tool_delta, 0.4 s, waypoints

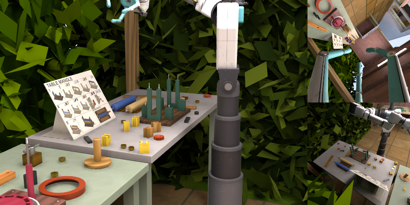R -148 46 1672, -32 29 -90, 28 -88 -38, 56, tips 0 -34 200, 30 17 200, -29 17 200. Base. Camera 634, 0 24 97, 100 1 0

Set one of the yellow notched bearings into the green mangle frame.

R550437506499530445501t500500500i500500500m500500500 B500500500
